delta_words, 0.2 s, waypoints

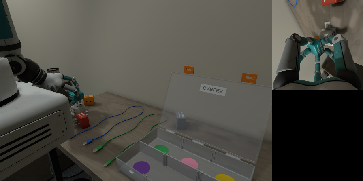R -281 273 695, 47 70 54, -86 22 46, 47, tips 0 -32 145, 29 -9 145, 18 25 145, -18 25 145, -29 -10 145. Base. Camera 1120, -1 35 94, 100 4 0

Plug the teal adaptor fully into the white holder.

R left 1 down 3 cw 1 tipright 1 close 15t500505498i496500498m497497499r504495498l505501498 B500500500
